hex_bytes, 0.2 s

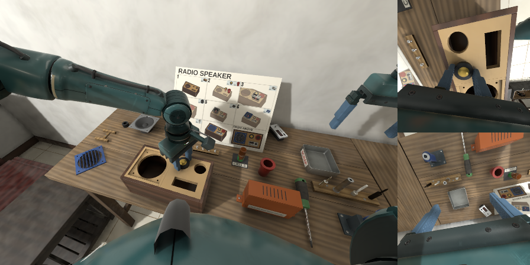R 399 252 271, 0 100 0, -97 0 26, 110. L -50 407 278, 0 100 0, -65 0 -76, 40. Base. Head -7 45. Camera 1320, 0 71 71, 100 0 0

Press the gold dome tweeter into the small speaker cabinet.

80080080080080080000080080380D7FF7F87F9880800800800800800
